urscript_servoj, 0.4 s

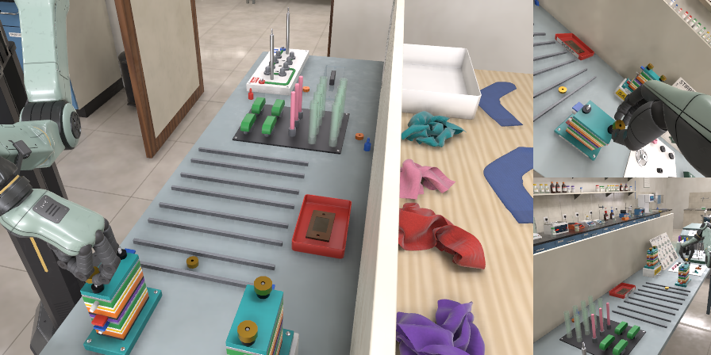R joints 99 29 91 37 -105 -60, 114 -574 190, 0 0 -100, 91 -42 0, 18, tips 20 36 148, 31 72 149, 8 73 150, -14 52 68. Torso joints 681. Base. Camera 263 -1124 731, 21 78 -59, 96 -27 -1
servoj([1.7275, 0.5142, 1.5869, 0.6417, -1.8360, -1.0386])
rq_move(215)
set_thumb([0.020, 0.036, 0.148])
set_index([0.031, 0.072, 0.149])
set_middle([0.008, 0.073, 0.150])
set_ring([-0.014, 0.052, 0.068])
set_torso([0.681])
set_base([0.000, 0.000, 0.0000])

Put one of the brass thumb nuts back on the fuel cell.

servoj([1.7227, 0.5102, 1.5804, 0.6384, -1.8253, -1.0416])
rq_move(248)
set_thumb([0.021, 0.050, 0.144])
set_index([0.030, 0.066, 0.148])
set_middle([0.008, 0.065, 0.147])
set_ring([-0.014, 0.051, 0.068])
set_base([0.000, 0.000, -0.0001])
